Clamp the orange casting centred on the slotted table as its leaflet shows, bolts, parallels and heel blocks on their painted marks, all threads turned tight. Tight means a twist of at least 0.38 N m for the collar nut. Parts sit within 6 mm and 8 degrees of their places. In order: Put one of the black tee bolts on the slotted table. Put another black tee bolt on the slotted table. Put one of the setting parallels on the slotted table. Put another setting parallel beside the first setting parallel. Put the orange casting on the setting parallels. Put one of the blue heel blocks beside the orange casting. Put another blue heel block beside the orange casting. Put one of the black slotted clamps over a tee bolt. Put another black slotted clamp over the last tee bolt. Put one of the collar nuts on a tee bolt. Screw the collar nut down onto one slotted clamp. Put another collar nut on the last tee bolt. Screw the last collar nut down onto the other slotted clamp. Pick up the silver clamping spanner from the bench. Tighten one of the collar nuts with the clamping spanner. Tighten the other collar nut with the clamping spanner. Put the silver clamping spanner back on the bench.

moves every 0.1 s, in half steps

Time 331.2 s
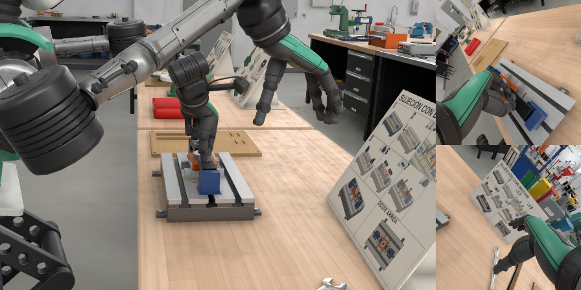C516 R531545452500600500592500540096t515488623i521606624m504606625r487607622l472604602e456534389 L496584523499600500476500403010t515470624i515435625m506457574r490460566l478461560e447528572

L500500500500522500500t500497500i500504500
L500498498500538498500t500496500i500505500e489472524
L498498498500560498500t500496500i499500500e481458539
L498498500500580500500t500497499i500504499l501499499
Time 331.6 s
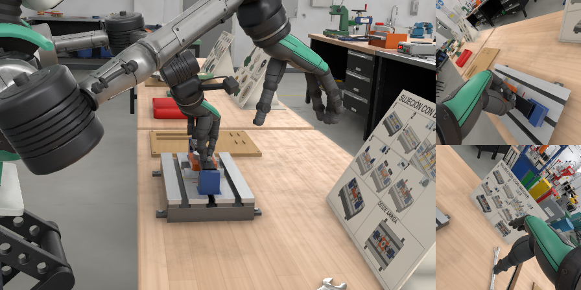C516 R532545452500600500592500540096t515488623i521606624m504606625r487607622l472604602e455534389 L496584523500600500459500409006t515468625i515437626m506457574r490460566l478461560e445524576

L498500500500598500500t500494498i501507498m500500497r500500498l501499498
L500500502500610500500i502510497r500500497l501500497
L500498502500616498500t500492498i502512497m500500497l500500497
L498498502500616498500t500490497m500500497r500500497
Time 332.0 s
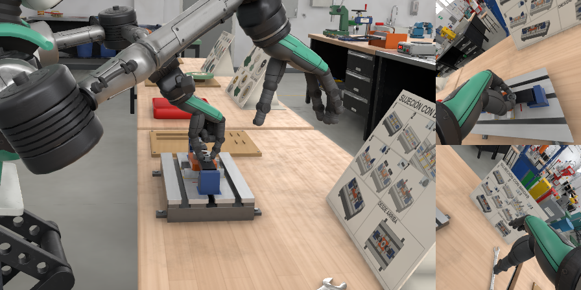C516 R532545452500600500592500540096t515488623i521606624m504606625r487607622l472604602e455534389 L496584524499600501406499465004t516467624i516439625m506456572r490460563l479461557e437523593

L498498500498616498500t500488497i502512497m500500497r500500497l500500498e443514580
L500498500498616500500t500487496i502512496m500500497l501499498
L500498502498608500500t500487496i502513496m500500497r500500497l501499498
L502500502498598498500
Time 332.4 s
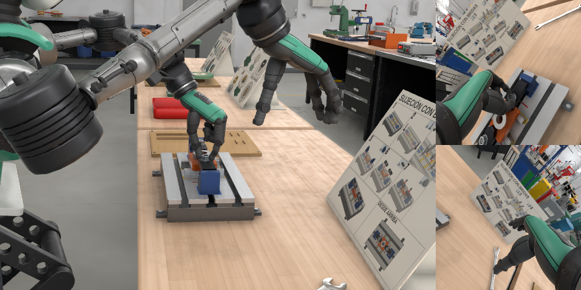C516 R531545452500600500592500540096t515488623i521606624m504606625r487607622l472604602e455534389 L496584523499600501409498542004t515467624i516439626m507456568r490460560l479460555e428526606

L502500502498594498500t501487496m500500497r500499497l500500498
L502500502498592500500
L502500502498594500500m500500497l500500498e519566488
L500500502500602500500r499499498l500499498
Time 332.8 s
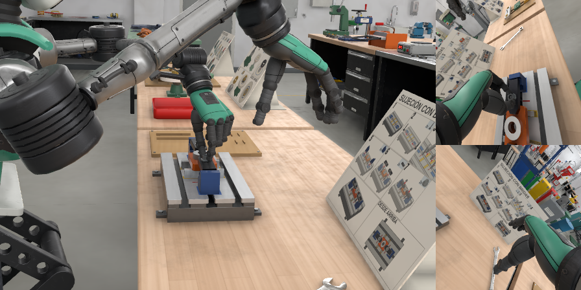C516 R531545452500600500592500540096t515488623i521606624m504606625r487607622l472604602e455534389 L496584524500600501445499584004t515466624i516439626m507456565r491459558l479460553e428536607

L500502502500610500500
L500502500500604502500m500499498
L500502498500592502500r500498499l500499500
L500500498500568500500
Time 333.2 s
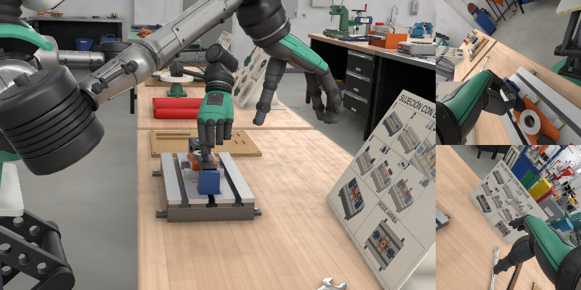C516 R531545452500600500592500540096t515488623i521606624m504606625r487607622l472604602e456535390 L496584524500600500520500598004t515466624i516439626m507455563r490458556l478459551e437544596

L500500500500548500500
L498500502502528500500
L498500500502514500500
hold
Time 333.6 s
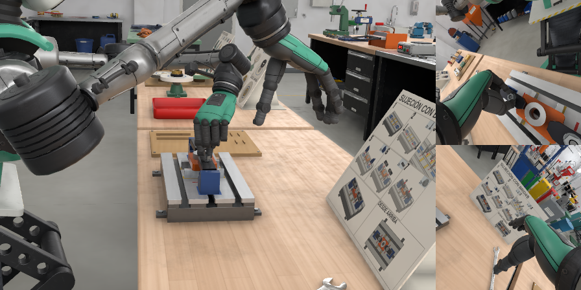C516 R532545452500600500592500540096t515488623i521606624m504606625r487607622l472604602e456535390 L496584524500600500543500590004t515466624i516439626m507455562r490457556l478458551e441544590

L500502500
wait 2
L500500500500498500500t501494498i501507498
L500500500500496500500t501500500i500501500
L500498502500494500500t500501500i500499500
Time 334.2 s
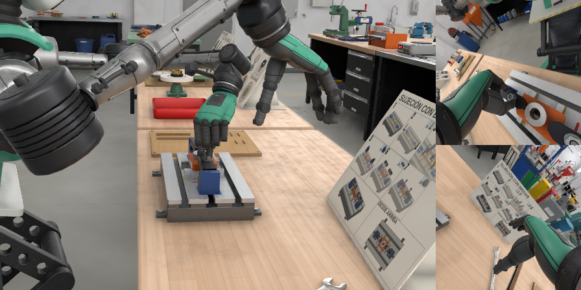C516 R531545452500600500592500540096t515488623i521606624m504606625r487607622l472604602e456535390 L496584523500600500542500591005t515467624i516439626m507455562r490457556l478458551e441544590

L500498502500490500500t500501500i500498500e495492511
L500498500500476500500t500502500i500498500
L500498500500460500500t500503500i500497500
L498500500500438500500t500507500i499493500m500501504r500502503l501502502
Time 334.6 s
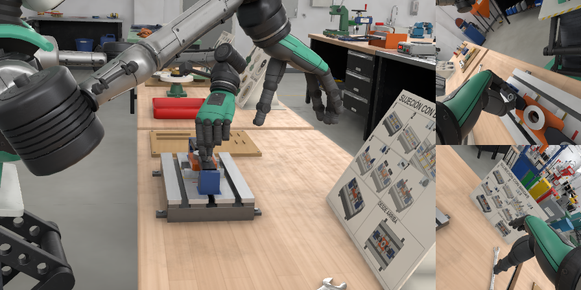C516 R532545452500600500592500540096t515488623i521606624m504606625r487607622l472604602e456535390 L496584523500600500527500596009t515470624i516436626m507455562r490457556l478458551e439543594

L498498502500420500500i499494500r500501503l500501502e457490560
L498498502500404500500m500501509r500502506l501502506
L498496500498396498500i500499500r500501504l500500504
L498498498498398498500m500500504l500501503e461454541
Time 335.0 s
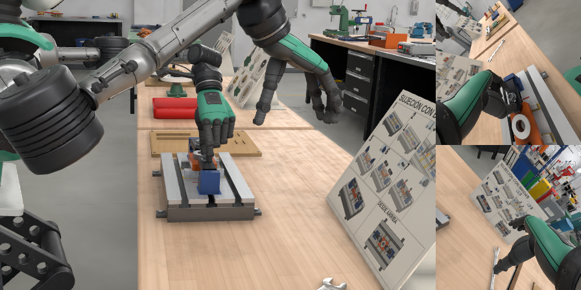C516 R531545452500600500591500540096t515488623i521606624m504606625r487607622l472604602e456534390 L496584524499600501466499594017t515475624i515430626m507457570r490459561l479460556e430540605

L498496496498402498500m500500502r500500502l500500502
L500498496498404500500m499500502r500500502e491462507
L500500498498404500500l500500502e505486493
L500500498500402500500m500500502r500500502
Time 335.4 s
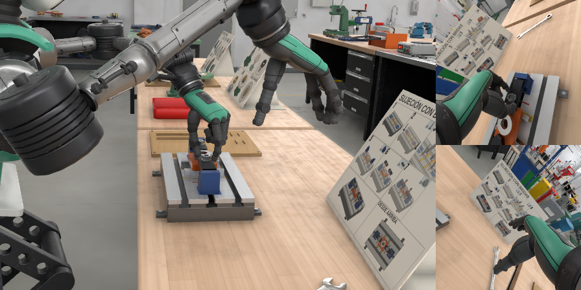C516 R531545452500600500592500540096t515488623i521606624m504606625r487607622l472604602e456535390 L496584524499600500415499552017t515476624i515430626m506457573r490459564l478460558e427532608

L500496500500396500500r500500502
L500498498500390500500l501500501
L502500498500388502500r500501501e556482429
L502500498502388502500l501501501e558478414
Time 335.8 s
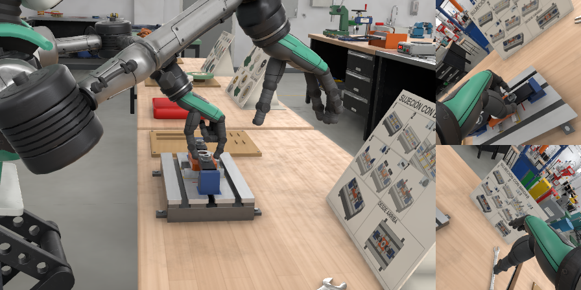C516 R531545452500600500592500540096t515488623i521606624m504606625r487607622l472604602e456534389 L496584524500600499400500491017t515476624i515430626m507457574r490459565l478460559e435530598

L500500500502388502500e553480409
L498498500502392502500e547488408
L498500500502402502500e537482411
L498500500502418504500
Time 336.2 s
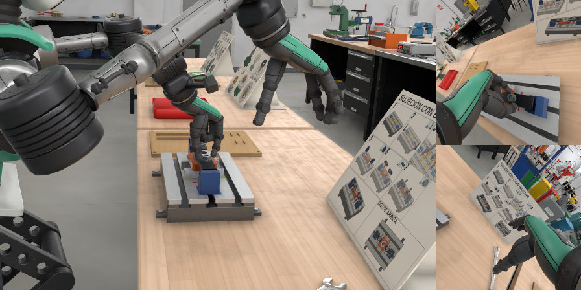C516 R531545452500600500592500540096t515488623i521606624m504606625r487607622l472604602e456535390 L496584524500600499439500421017t515476624i515430626m507457574r490460566l479461560e444526582

L498498500502440502500
L498500498500460502500
L498500500500478502500
L498500500500490502500
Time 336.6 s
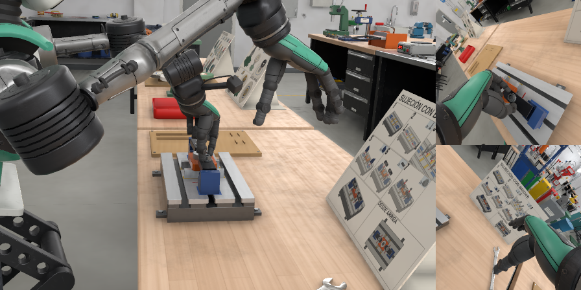C516 R531545452500600500592500540096t515488623i521606624m504606625r487607622l472604602e456534390 L496584523500600500467500406017t515476624i515430626m507457574r490460566l479461560e446527574

hold
hold
hold
L500500500500484500500t500495500i500507500e502496488
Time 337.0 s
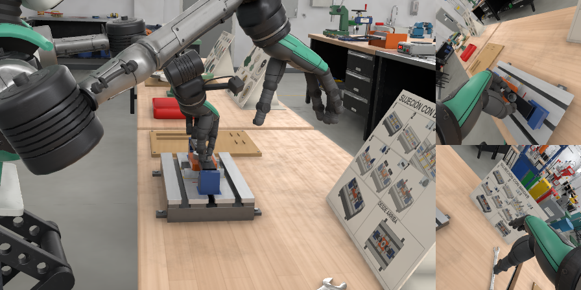C516 R531545452500600500592500540096t515488623i521606624m504606625r487607622l472604602e456534389 L496584524499600500468500405017t515476624i515430626m507457574r490460566l479461560e446528574

L500502500500472500500
L500502500500478500500t500495500i500507499
L500502500500494500500t500495500i501508499
L500500500500504500500t500496500
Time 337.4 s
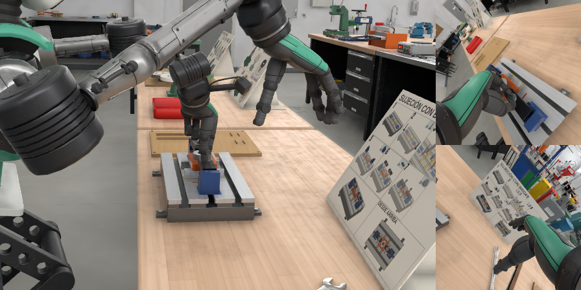C516 R532545452500600500592500540096t515488623i521606624m504606625r487607622l472604602e456534389 L496584524500600500480500402007t515470625i516439626m507457574r490460566l479461560e447528571

L500500500500508500500t500496500i500499500
L500500500500520500500t500496499i500503499l500500499
L500500498500538500500t501493498i501507498m500500498r500499498l500500498
L500498500500562500500t500495498m500500497r500500497l500500497e482460536
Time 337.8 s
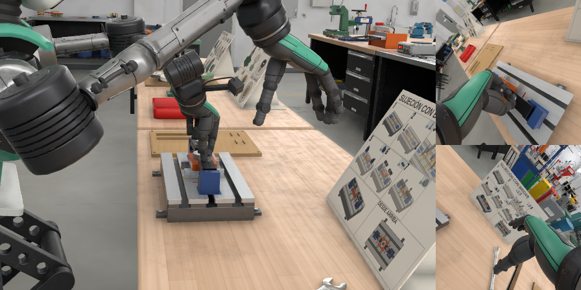C516 R531545452500600500592500540096t515488623i521606624m504606625r487607622l472604602e456534389 L496584523499600500462500408005t516468624i515439625m507457573r490460565l479461559e446527574

L500498500500580498500t500494498i501509497m500500497r500500497
L498500500500598498500t500492498i502510497m500500497r500500497l501500497
L498500500500610500500t500490497m500500497r500500497
L498498500500618500500t500489497i502510497m500500497r500500497l501499498
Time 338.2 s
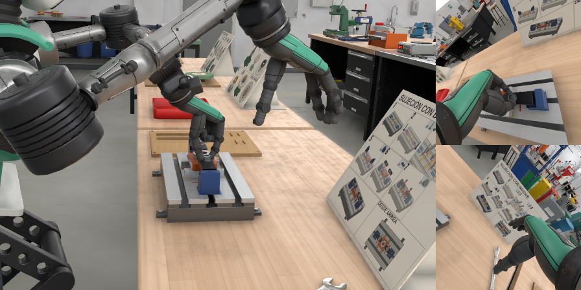C516 R531545452500600500592500540096t515488623i521606624m504606625r487607622l472604602e456534389 L496584524500600501417500444005t516468624i516440625m507457570r490460562l479461556e440522587

L498498500498618500500t500488496i502512496m500500497r500500497l500499498e443512594
L498498500498618498500i502513496m500500497l500499498
L498498502498616498500m500500497r500499497l500500498
L498498502498608498500m500500497l500499498e460528551
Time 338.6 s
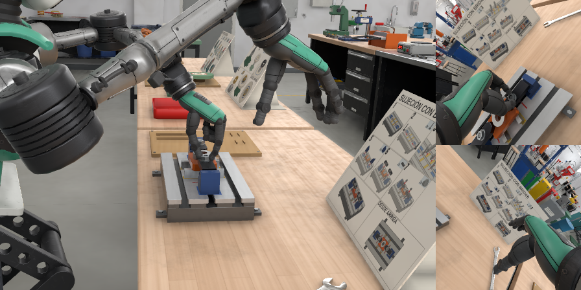C516 R532545452500600500592500540096t515488623i521606624m504606625r487607622l472604602e455534389 L496584523499600501403499523004t516467624i516440625m507456566r491460559l479460553e430525604

L500498502498600500500t500489497
L502498502498596500500
L502500502498594500500m500499498r499499499l500499499
L502500502500594500500e517566488
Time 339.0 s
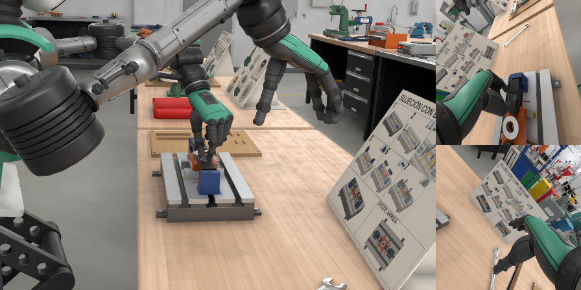C516 R531545452500600500592500540096t515488623i521606624m504606625r487607622l472604602e456535390 L496584524500600501445499583005t516468624i516441625m507456563r490459557l478459551e427532608

L500500502500602502500
L500500502500610502500t500487496r500498499
L500502500498606500500
L500502498498592500500
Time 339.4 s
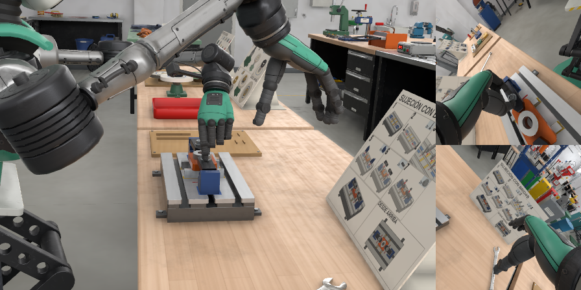C516 R531545452500600500592500540096t515488623i521606624m504606625r487607622l472604602e455534389 L496584524500600500505500600005t516468624i516441625m507455562r490457556l478458551e435543599

L500500498500570500500
L500500500502548500500
L500500500502528500500
L500500502502514500500e508490487
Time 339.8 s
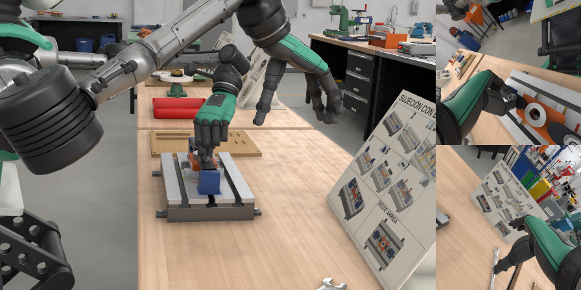C516 R531545452500600500592500540096t515488623i521606624m504606625r487607622l472604602e455534389 L496584523500600499542501591005t515468624i516441625m507455562r490457556l478458551e440544590

hold
hold
L498500500
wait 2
L500500500500498500500t501494498i501506498
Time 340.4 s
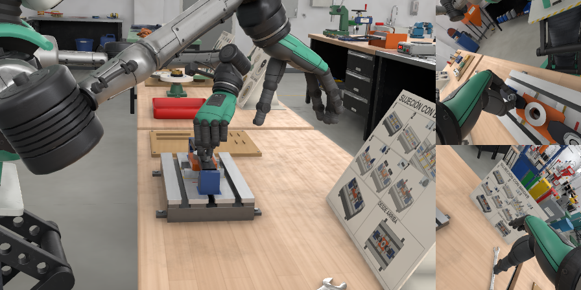C516 R531545452500600500592500540096t515488623i521606624m504606625r487607622l472604602e455534389 L496584524500600500543500590005t515468624i516441625m507455562r490457556l478458551e441543590

L500498500500496500500t501500500i500501500
L500498500500494500500t500501500i500499500
L500498500500490500500t500501500i500498500
L500498500500476500500t500502500i500498500
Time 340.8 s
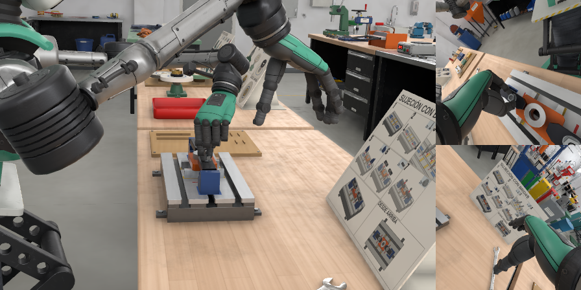C516 R532545452500600500592500540096t515488623i521606624m504606625r487607622l472604602e456534389 L496584523500600500538500593008t516470624i516439626m507455562r490457556l478458551e440543591

L500498500500460500500t500503500i500497500
L498498502500438500500t500506500i499493500m500501504r500502504l500500502
L498498502500420500500m500501506r500501503l500501503e457488562
L498498500500404500500t500503500i499495500m499499507r500502507l501502506
